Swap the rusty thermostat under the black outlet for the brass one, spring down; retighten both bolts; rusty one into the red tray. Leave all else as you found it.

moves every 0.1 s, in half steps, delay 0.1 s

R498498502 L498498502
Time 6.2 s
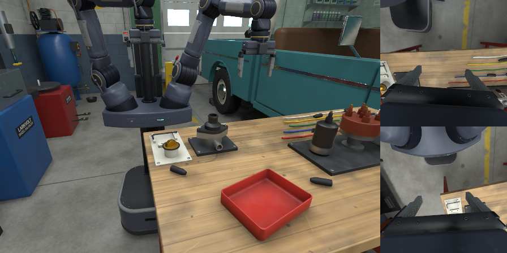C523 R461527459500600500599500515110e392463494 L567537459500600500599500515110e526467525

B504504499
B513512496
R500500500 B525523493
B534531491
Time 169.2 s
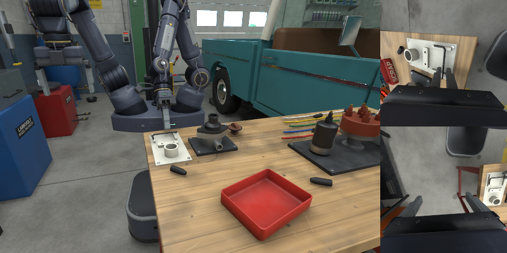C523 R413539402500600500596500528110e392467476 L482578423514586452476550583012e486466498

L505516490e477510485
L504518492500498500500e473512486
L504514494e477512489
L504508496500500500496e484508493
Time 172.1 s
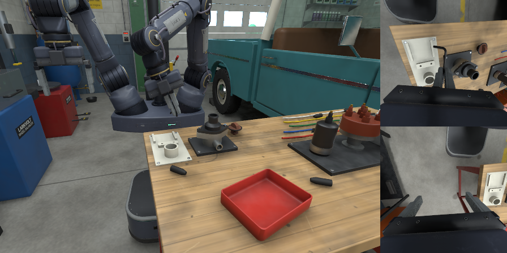C523 R413539402500600500596500528110e392467476 L493558409539592501592461502005e509472470

L524474459485584441500
L521472457477584445500
L516476459473576454500
L512484461470570462500
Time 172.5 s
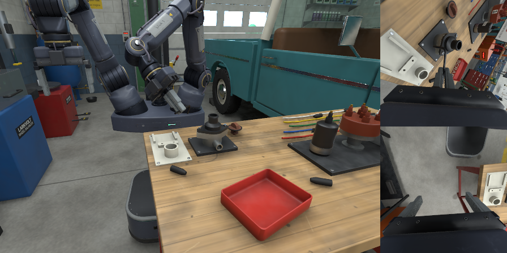C523 R413539402500600500596500528110e392467476 L497553400562569462558427464005e502471473

L510498471476554473500
L505512480485536485500
L505518490492518494500
L504516496
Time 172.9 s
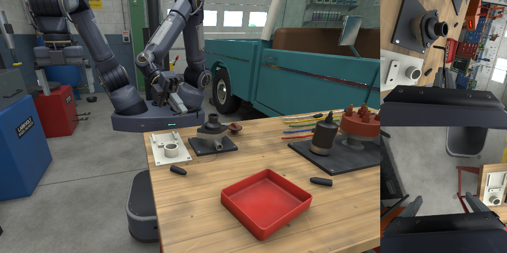C523 R413539402500600500596500528110e392467476 L499553394554551433532414460005e502469478

L504512500
hold
L502502502
hold
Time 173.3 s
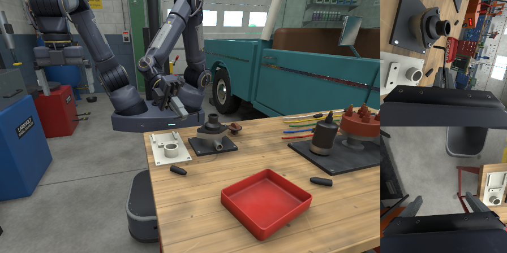C523 R413539402500600500596500528110e392467476 L499555393554550432531414460005e501469477

hold
L504502500496498498500
L508506500494498496500
L506512500494498498500
L504512502
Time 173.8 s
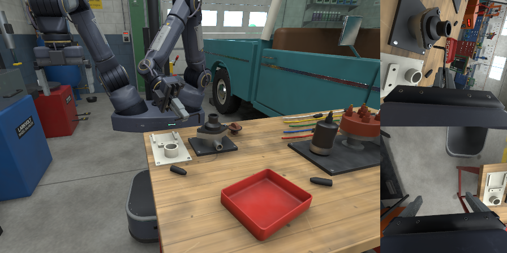C523 R413539402500600500596500528110e392467476 L500556393555548432530412463005e500470476

L502512502
L502508500
L502506498
L504504498
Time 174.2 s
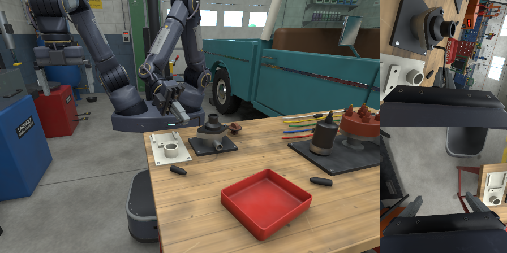C523 R413539402500600500596500528110e392467476 L500559393555547431530412464005e498471474

L504502498
L502502500
L500502500
L500504502
